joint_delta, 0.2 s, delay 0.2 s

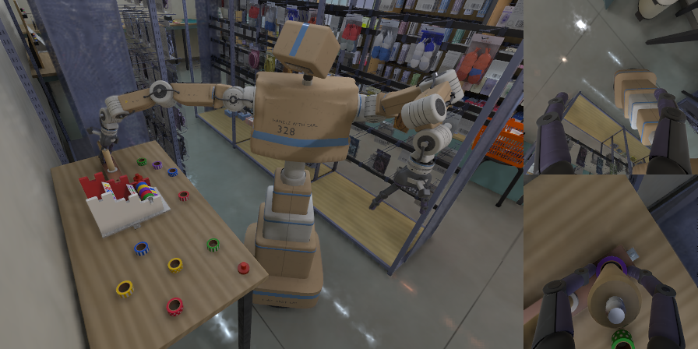R joints 18 94 -69 32 -39 30 -131, 74 -900 50, 4 -37 -93, -99 -10 0, 45, tips 0 -30 146, 0 32 146. L joints 130 21 -126 76 -81 39 -133, 453 279 235, 0 0 -100, 0 -100 0, 126, tips 0 75 146, 0 -74 147. Torso joints 497. Base. Camera 1060 -108 772, -80 -4 -60, -8 100 5

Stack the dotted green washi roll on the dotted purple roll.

R466586549560458519496519t500489500i500508500 L500501500500500500499500 B500500500
